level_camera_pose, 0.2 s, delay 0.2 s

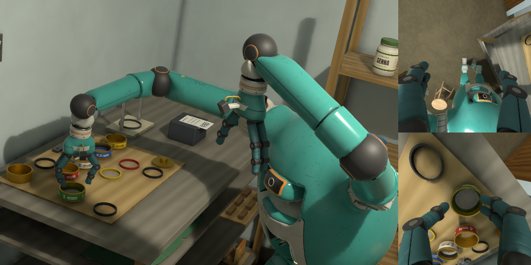R -226 903 1664, -1 100 1, -93 -1 -36, 57, tips 0 -38 145, 12 36 147, -12 36 147. L 179 570 1275, 0 100 0, -54 0 84, 126, tips 0 75 145, 12 -74 147, -12 -74 147. Base. Camera 1774, 6 39 92, 99 -15 0
R444726666499600501407499464057t500500500i500500500m500500500 L545642569500600500446500584126t500500500i500500500m500500500 B500500500

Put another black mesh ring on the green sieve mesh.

R462725657499600501407499464058t500499500i500501500m500501500
